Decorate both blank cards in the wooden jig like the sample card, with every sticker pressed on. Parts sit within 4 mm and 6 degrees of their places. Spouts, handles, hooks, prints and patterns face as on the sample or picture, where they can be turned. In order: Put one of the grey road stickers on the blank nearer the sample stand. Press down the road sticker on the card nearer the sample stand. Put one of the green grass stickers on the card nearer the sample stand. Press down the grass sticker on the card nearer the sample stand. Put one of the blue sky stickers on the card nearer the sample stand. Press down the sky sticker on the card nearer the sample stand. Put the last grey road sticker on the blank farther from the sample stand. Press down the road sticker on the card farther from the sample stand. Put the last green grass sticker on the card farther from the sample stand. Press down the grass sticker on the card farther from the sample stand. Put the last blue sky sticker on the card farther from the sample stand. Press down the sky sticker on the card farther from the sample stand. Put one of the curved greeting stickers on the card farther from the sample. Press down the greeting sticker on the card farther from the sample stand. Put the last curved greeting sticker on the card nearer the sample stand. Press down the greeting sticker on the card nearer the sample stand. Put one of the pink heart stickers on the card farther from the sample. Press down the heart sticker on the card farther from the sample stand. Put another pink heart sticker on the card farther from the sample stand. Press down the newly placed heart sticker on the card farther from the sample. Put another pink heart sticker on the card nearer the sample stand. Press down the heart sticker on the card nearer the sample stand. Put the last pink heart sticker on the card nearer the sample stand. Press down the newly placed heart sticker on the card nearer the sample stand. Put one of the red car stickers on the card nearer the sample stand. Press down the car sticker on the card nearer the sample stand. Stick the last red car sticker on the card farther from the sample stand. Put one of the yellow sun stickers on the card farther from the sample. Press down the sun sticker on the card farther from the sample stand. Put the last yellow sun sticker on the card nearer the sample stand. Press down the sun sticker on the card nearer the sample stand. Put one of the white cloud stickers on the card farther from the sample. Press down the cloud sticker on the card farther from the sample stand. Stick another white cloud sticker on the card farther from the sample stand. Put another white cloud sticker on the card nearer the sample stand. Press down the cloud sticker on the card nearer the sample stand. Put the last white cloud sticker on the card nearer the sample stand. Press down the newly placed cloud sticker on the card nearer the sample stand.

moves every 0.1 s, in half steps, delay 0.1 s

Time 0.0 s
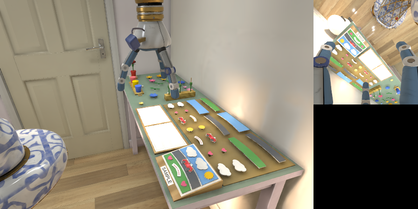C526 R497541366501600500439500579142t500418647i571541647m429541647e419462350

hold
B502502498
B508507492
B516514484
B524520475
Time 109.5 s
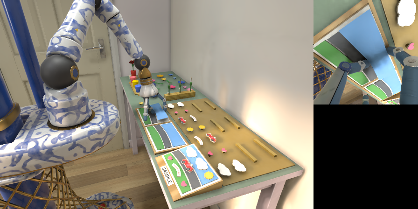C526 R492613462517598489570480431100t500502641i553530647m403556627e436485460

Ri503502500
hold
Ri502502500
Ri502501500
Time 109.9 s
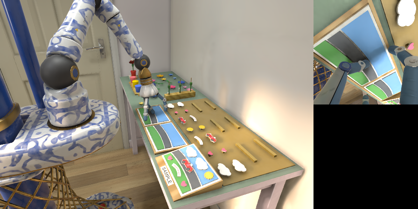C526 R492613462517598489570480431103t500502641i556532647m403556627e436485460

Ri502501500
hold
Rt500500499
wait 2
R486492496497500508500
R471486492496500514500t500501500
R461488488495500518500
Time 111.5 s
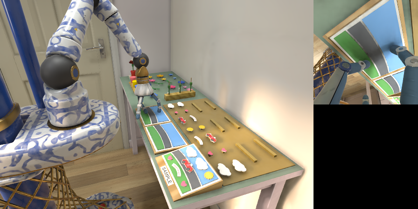C526 R483612462504599485572486432105t500503640i558534647m403556627e435484459

R479502564
R486514542
R495516518
R500510500
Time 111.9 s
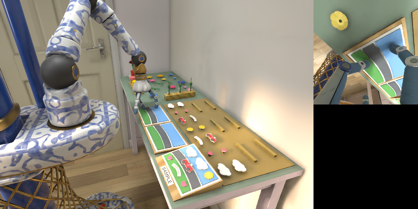C526 R479613472504599484572486432106t500503640i558534646m403556627e429487463

R501504494i500500501
R508494475
R516482448
R526484419
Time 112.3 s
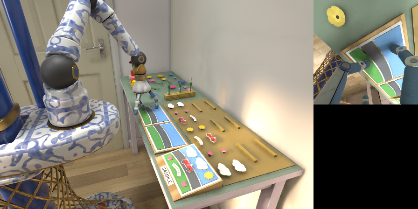C526 R480612469505599485572486432106t500503640i559534647m403556627e430486462

R531492399
R529502401
R522508416
R513514451
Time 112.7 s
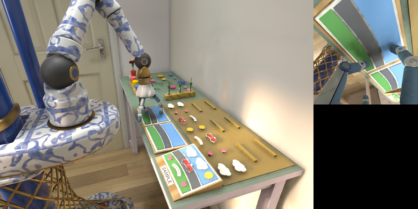C526 R486611450504599485572487432105t500503640i558534647m403556627e439481455

R505516482
R500510498
Ri500500499
R500506500i499500499
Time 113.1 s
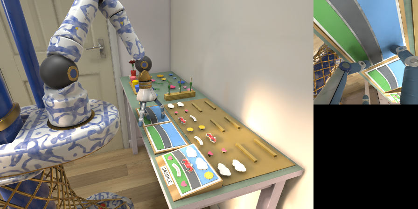C526 R487613446505599485572486432106t500503640i559534647m403556627e443481453

Ri499500500
R500502500
R502486500499496504500i499499502
R508470501499492504500i498499502
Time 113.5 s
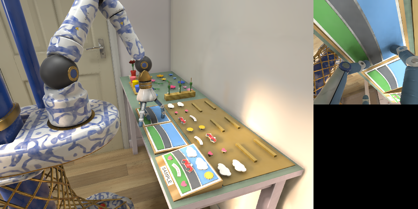C526 R487613446505599485572486432105t500503640i558534646m403556627e443481453

R536462501499484504500i499500501
R567466500497480504500i501500500
R589480497497478504500i501500499e538516500
R595492498499478504500e552526502
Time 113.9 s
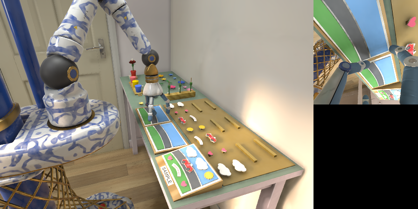C526 R497606446504599485580487441105t500503640i558533647m403556627e444479450

R599498498500478502500
R601500499500478502500
R602500497500478502500
R599502498502478502500
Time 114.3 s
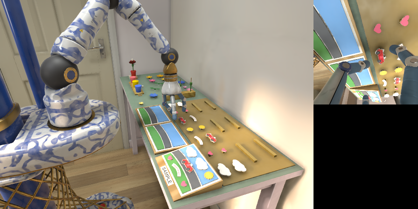C526 R518605445504599485589489455105t500503641i558533647m403556627e456485451

R597502498502476500500
R589506499502476500500
R569512500500478500500
R545518498500480502500
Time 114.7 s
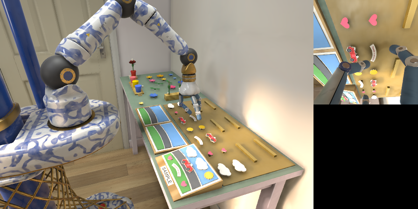C526 R537606445505599486595491471105t500503641i558533646m403556627e469493448

R520514499500486500500
R506506499
hold
hold
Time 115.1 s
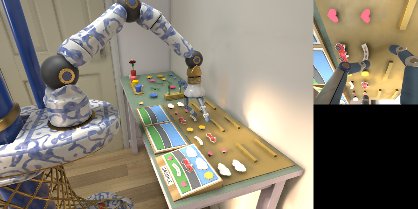C526 R541609444505599486597492478105t500503641i558533647m403556627e474497447

hold
Rt500487506i490495500
Rt500482505i480489501
Rt500482505i483490502
Rt500488502i486492502
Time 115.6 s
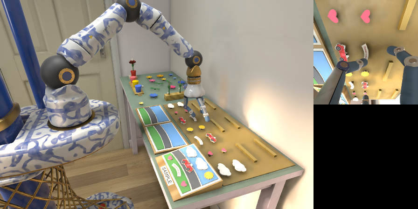C526 R541609445506599486597491478102t500493645i550529647m403556627e474497447

Rt500494501i487492501
Ri486492500
Ri486492499
Ri486492498
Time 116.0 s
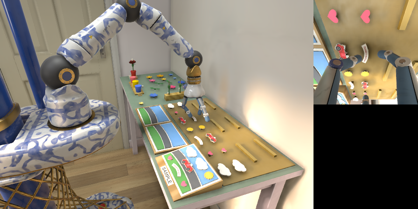C526 R541609445506599486597491478096t500481647i532518649m403556627e474497447

Ri488494498
Ri492496499
hold
hold
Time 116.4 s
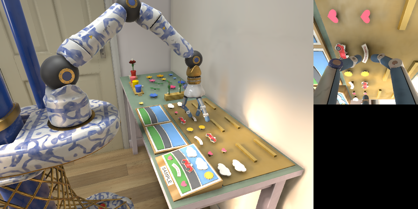C526 R541609445506599486597491478085t500481647i518511647m403556627e474497447

R502512500502500500500
R504524501
R504522501502502500500
R500514500
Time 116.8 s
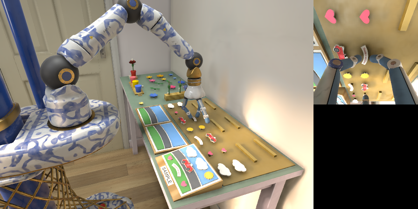C526 R542611445506599487597492478084t500481647i516510647m403556627e475498447

hold
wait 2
Rt500502500i498499500
hold
Rt500502500
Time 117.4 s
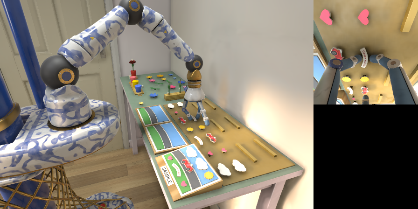C526 R542613445505599487597492477083t500482647i516509647m403556627e476499447

Rt500503500i498499500
Rt500503500i498499500
Rt500503500i498499500
Ri498498500
Rt500503499
Rt500504499
Rt500505498
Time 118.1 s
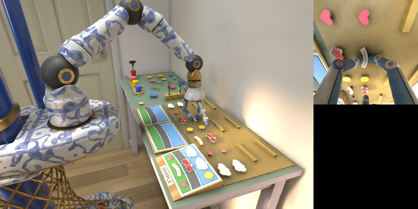C526 R542613445505599487597492477078t500485647i513507647m403556627e476499447

Rt500504499i498499499
Rt500502499
Rt500501500
Rt500499500i498497499
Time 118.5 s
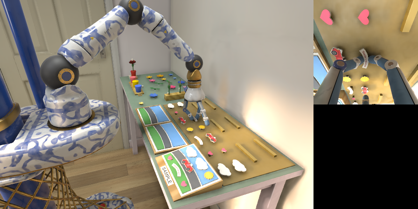C526 R542613445505599487597492477077t500488647i512508647m403556627e476499447

Rt500498500
Rt500498500i499496499
R500498500
hold
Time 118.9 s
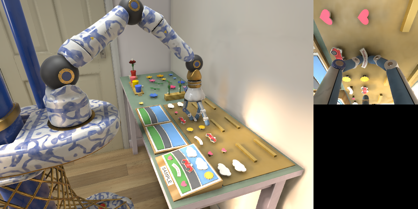C526 R542613445505599487597492477078t500485647i512506647m403556627e476499447

Rt500502499i500499499
Rt500504499i500501499
Ri499502499
Ri498503500
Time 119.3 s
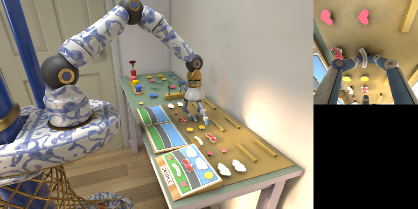C526 R542612445505599487597492477078t500485647i513506647m403556627e476499447

Rt500501500i499499500
R500496500t500499500
R500492500i500497500
R500488500t500498500i500497500
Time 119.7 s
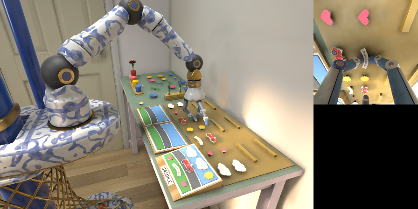C526 R542612445505599487597492477077t500487647i512508647m403556627e476499447

R500484498i499498500
R500488498
R500494500t500502500i498499499
Ri498500499
